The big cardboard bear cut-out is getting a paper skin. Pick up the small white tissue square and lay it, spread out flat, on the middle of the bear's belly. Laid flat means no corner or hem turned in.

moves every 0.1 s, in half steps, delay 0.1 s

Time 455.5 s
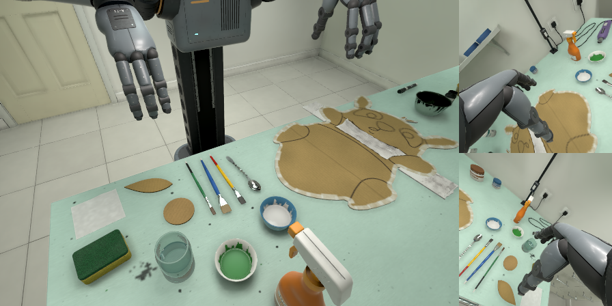C544 R464552345500600499543499409096t517487622i529606624m506607625r482607621e377517412 L558543382500600499456501590096t517513622i529394623m506393625r482393621e600523470

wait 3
Re499488502 L500502500e501494503
R500502500e497480503 Le503488503
Re497476503 Le503486505
Re497476503 Le503484505
Re497474501 Le505482506
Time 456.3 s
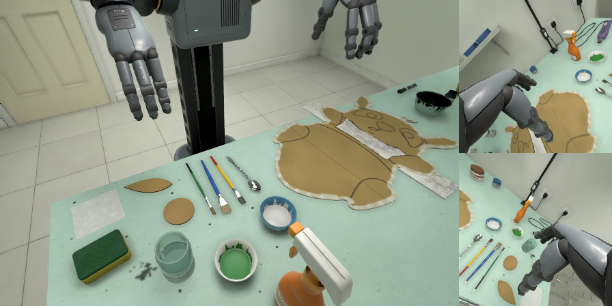C544 R464552345500600500543500410096t517487622i529606623m506607625r482607621e377514413 L558543382500600499456501590096t517513622i529394623m506393625r482393621e600521471

Re497468501 Le505480506
Re497466501 Le505478506
Re497466501 Le505476506
R499502502e498468499 Le505476506
Re498466499 Le503474505
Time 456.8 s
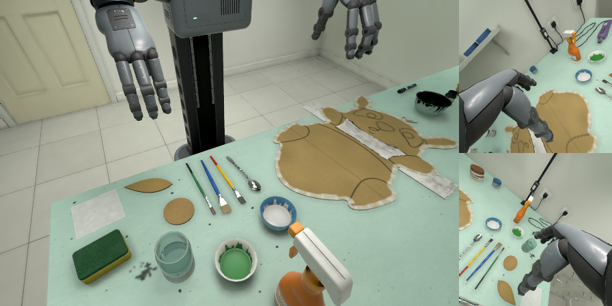C544 R464552345500600499543499410096t517487622i529606623m506607625r482607621e377506413 L558543381500600499456501590096t517513622i529394623m506393625r482393621e601515472

Re499468497 Le503474505
Re499468497 Le503474505
Re499468496 Le503474505
Re499470496 Le503474505
Re499472496 Le501474504
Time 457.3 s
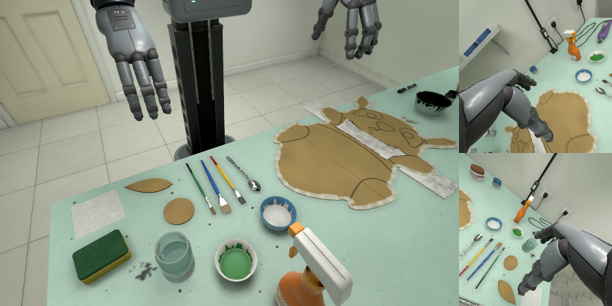C544 R464552345500600500543500410096t517487622i529606623m506607625r482607621e377497412 L558543381500600499456501590096t517513622i529394623m506393625r482393621e602508474

R499500502e501474496 L499498502e501476504
Re501478496 Le501480503
Re501482496 L500498500e501482503
R500498500e501486496 Le499484502
Re501488498
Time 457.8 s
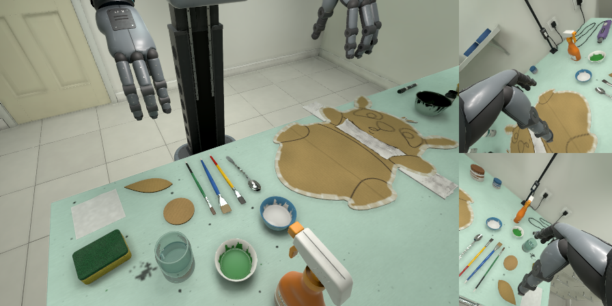C544 R464552345500600499543499410096t517487622i529606623m506607625r482607621e377490411 L558543382500600499456501590096t517513622i529394623m506393625r482393621e602502474

hold
Re500496500 L500498500e500494500
hold
hold
hold
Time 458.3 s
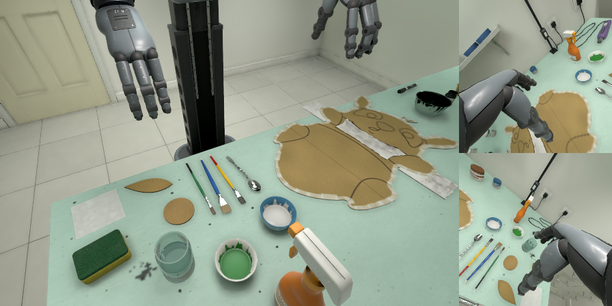C544 R464552345500600500543499410096t517487622i529606623m506607625r482607621e377489410 L558543382500600500456501590096t517513622i529394623m506393625r482393621e602500474

hold
R487510500500502500500
R473526498
R457544497502504501500
R442558497501504503500
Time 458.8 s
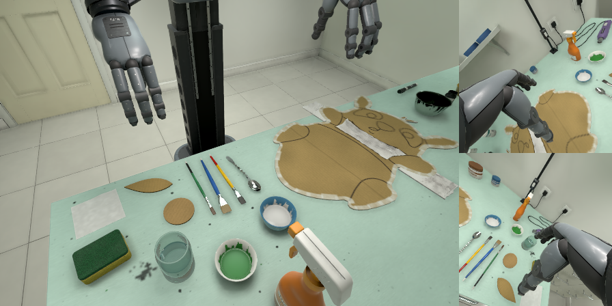C544 R460556345500600500542500409096t517487622i529606623m506607625r482607621e376488412 L558543382500600499456501590096t517513622i529394623m506393625r482393621e602500474

R432568495501504503500
R427574494499506502500
R427576494500506500500
R427576494502506501500
R428578494501506503500
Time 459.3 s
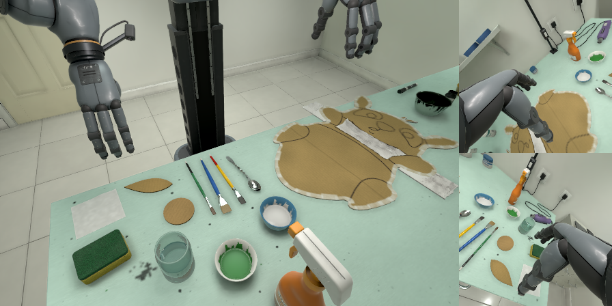C544 R441575344499600501537501407096t517487622i529606623m506607625r482607621e373486416 L558543382500600499456501590096t517513622i529394623m506393625r482393621e602500474

R432582495501506503500
R436584497501506503500
R439586495499506502500
R442590497499506502500
R451590497
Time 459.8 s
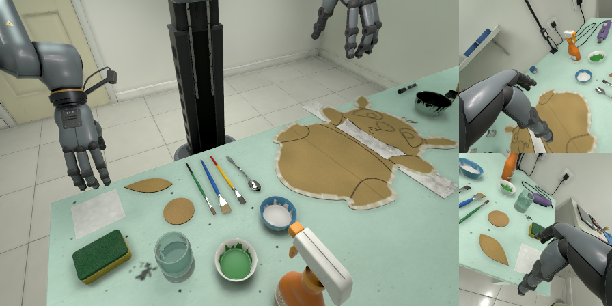C544 R424598342497600502532503405096t517487622i529606623m506607625r482607621e372493416 L558543382500600499456501590096t517513622i529394623m506393625r482393621e602500474

R461582496500504500500
R469574499501504503500
R482556498
R490538499
R494518498
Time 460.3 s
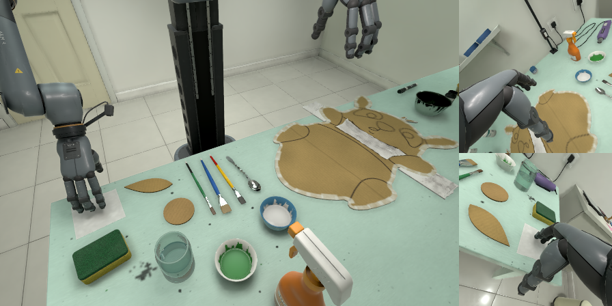C544 R415618342496600503529504404096t517487622i529606623m506607625r482607621e373507415 L558543381500600499456501590096t517513622i529394623m506393625r482393621e602500474

hold
hold
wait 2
R498500499
R496500499
R496500499
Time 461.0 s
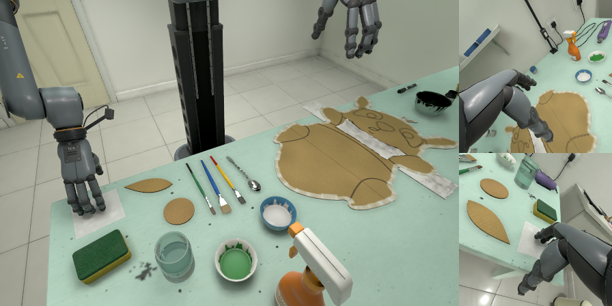C544 R414619341496600503529504404096t517487622i529606623m506607625r482607621e374509415 L558543382500600499456501590096t517513622i529394623m506393625r482393621e602500474

R496504499
R498508499
R500510500
R500500500
hold
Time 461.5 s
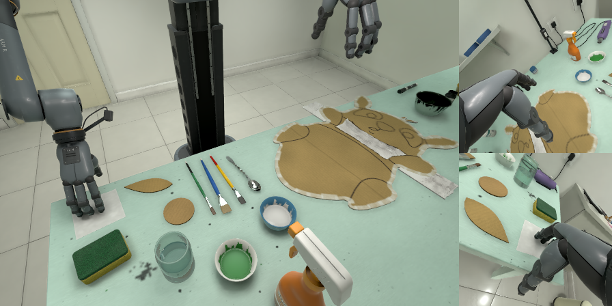C544 R414620341496600502529503404096t517487622i529606623m506607624r482607621e374510415 L558543382500600499456501590096t517513622i529394623m506393625r482393621e602500474

hold
hold
hold
hold
R497502510500502500500
R494502519500504500500
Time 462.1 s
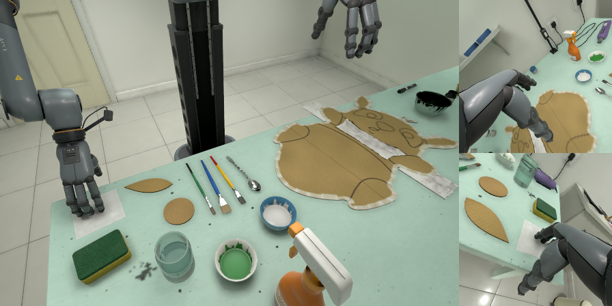C544 R414620341496600502529503404096t517487622i529606623m506607624r482607621e374510415 L558543382500600499456501590096t517513622i529394623m506393625r482393621e602500474

R490502526500506500500
R488500530500506500500
R487500534502506501500
R487500536502508501500
R487500534500508500500
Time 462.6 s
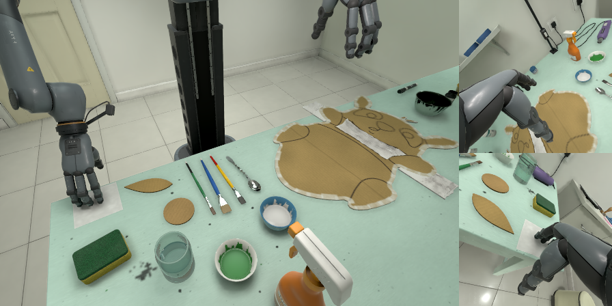C544 R411620349496600503524503403096t517487622i529606623m506608624r482607621e371507419 L558543382500600499456501590096t517513622i529394623m506393625r482393621e602500474

R490500532500506500500m500499500
R492500527500506500500
R494500519
R494494511
R497488503
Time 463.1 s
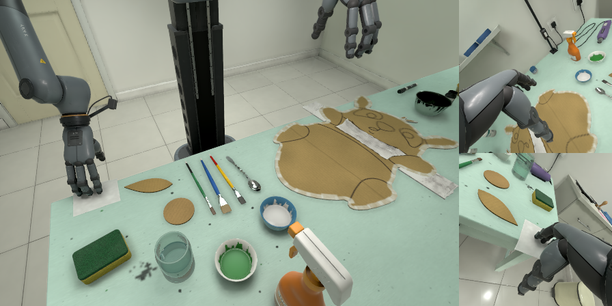C544 R409620355497600502519503402096t517487622i529606623m506607624r482607621e368505423 L558543382500600499456501590096t517513622i529394623m506393625r482393621e602500474

R500486500
R502488501
R500492500
hold
hold
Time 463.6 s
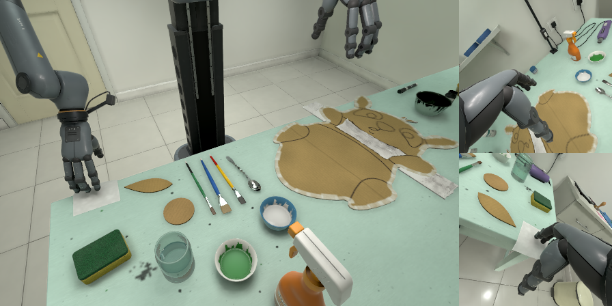C544 R408617356497600502519503402096t517487622i529606623m506607624r482607621e368502423 L558543382500600499456501590096t517513622i529394623m506393625r482393621e602500474

R499502497493498496500t500502501i500498501m500497500r500497500
R497504495484492491500t500508501i499492501m500491500r501492500
R497508497476488488500t500512501i499489501m500487500r501488500e479544554
R495508496473488487500t500513501i499488500m500487500r501488500e475566578
R488508498471488487500i499489500m500487500r501488500e481574588
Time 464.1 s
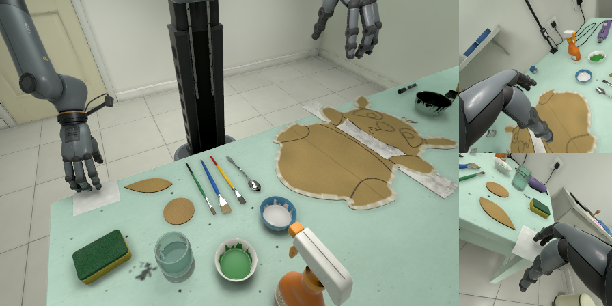C544 R409619355504599490525489404084t517496623i528596625m506596624r483596621e366506429 L558543381500600500456501590096t517513622i529394623m506393625r482393621e602500475

R489506496469488486500i499488500m500488500r501488500
R493510496469488486500i499489500m500489500r501489500
R495512494471488487500t500503498i500495500m500495500r500495500
R496510492471488485500t500509499i500497500m500497500r500497500
R498512493471488485500t499500500r500498500
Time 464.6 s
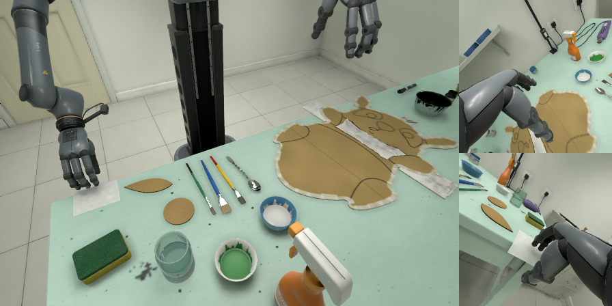C544 R407620352519592465533460414059t517505624i527581625m506581624r484581621e365525448 L558543382500600499456501590096t517513622i529394623m506393625r482393621e602500474

R500514494471488487500t500514500i499490499m500495499
R500514492471486487500t500503500i500499500m500499500
R500512492471486485500t500504500
R500512492471488485500m500502501
R500514492471488487500t500501500
